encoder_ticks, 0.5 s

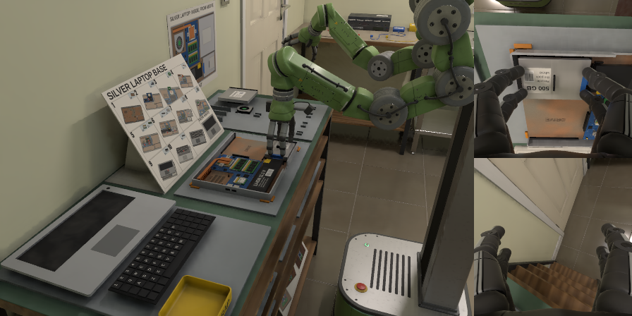R joints 23 -11 62 76 133 101 -73, 563 -475 959, 50 -50 -71, -86 -36 -35, 126, tips 18 -74 147, 18 74 147, -18 74 147, -18 -74 147. L joints 4 -24 72 69 110 159 16, 451 223 840, -1 0 -100, 0 100 0, 78, tips 18 47 147, 18 -46 146, -18 -46 147, -18 50 147. Torso joints 642. Base. Camera 183 1308 1392, 31 -82 -47, -94 -35 -1
2310,1918,2757,2908,3563,3195,1212,126,18,-74,147,18,74,147,-18,74,147,-18,-74,147,2092,1779,2863,2828,3302,3857,2235,78,18,47,147,18,-46,146,-18,-46,147,-18,50,147,642,0,0,2048

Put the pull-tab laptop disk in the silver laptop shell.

2310,1919,2758,2907,3562,3198,1211,126,18,-74,147,18,74,147,-18,74,147,-18,-74,147,2092,1775,2864,2824,3328,3829,2260,63,18,41,146,18,-34,145,-18,-34,146,-18,34,146,641,0,0,2048
